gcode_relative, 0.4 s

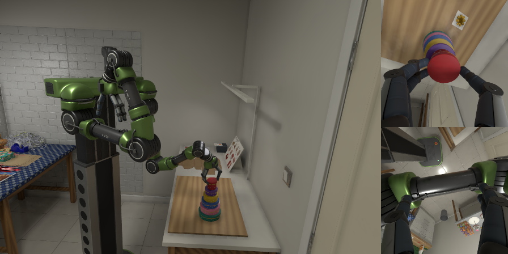R 272 -206 1519, 0 0 -100, 100 0 0, 126, tips 0 -75 146, 12 74 147, -12 74 147. L 522 329 1060, 9 11 -99, 63 76 14, 55, tips 0 36 145, 12 -36 146, -12 -36 147. Base. Camera 1042 -834 1742, -49 83 -27, 85 52 4

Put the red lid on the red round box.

T2 G91 G1 X-0.8 Y0.1 Z-8.2 A-4.0 B3.5 C-0.1 S39.7
